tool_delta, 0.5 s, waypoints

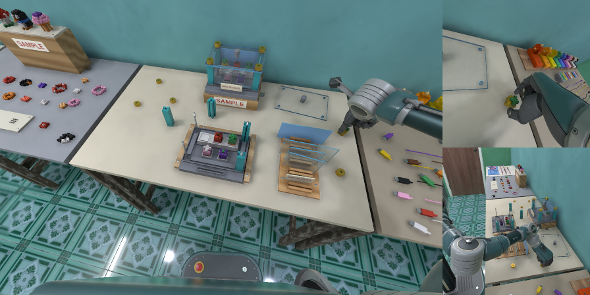R 436 508 415, 0 100 0, 83 0 56, 22, tips 15 21 124, 15 73 126, 6 44 74, -10 40 66, -22 39 60. Base. Head 2 57. Camera 542, 0 84 55, 100 0 0

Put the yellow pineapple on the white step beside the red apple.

R500500513500500500495t500505500i500495500m500500500r500500500l500500500 B500500500 E499500
